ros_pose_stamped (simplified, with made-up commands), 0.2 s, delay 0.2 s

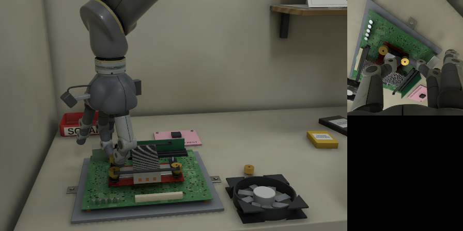R 676 189 65, 3 0 -100, 93 -37 3, 16, tips 0 -22 175, 30 107 171, 0 18 178, -30 94 176. Base. Camera 202 707 398, 50 -80 -34, -85 -53 0
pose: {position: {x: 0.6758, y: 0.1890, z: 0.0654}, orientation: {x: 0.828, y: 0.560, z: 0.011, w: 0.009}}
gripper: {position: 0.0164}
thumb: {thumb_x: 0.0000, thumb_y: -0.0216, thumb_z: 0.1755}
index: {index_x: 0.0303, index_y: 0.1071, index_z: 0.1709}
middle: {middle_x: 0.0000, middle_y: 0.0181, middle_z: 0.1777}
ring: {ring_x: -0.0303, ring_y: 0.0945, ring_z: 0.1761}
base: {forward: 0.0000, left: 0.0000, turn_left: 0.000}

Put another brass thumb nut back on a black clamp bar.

pose: {position: {x: 0.6760, y: 0.1891, z: 0.0655}, orientation: {x: 0.834, y: 0.552, z: 0.011, w: 0.009}}
gripper: {position: 0.0220}
thumb: {thumb_x: 0.0000, thumb_y: -0.0251, thumb_z: 0.1757}
index: {index_x: 0.0303, index_y: 0.1085, index_z: 0.1698}
middle: {middle_x: 0.0000, middle_y: 0.0216, middle_z: 0.1780}
ring: {ring_x: -0.0303, ring_y: 0.0941, ring_z: 0.1763}
base: {forward: -0.0001, left: 0.0000, turn_left: 0.000}
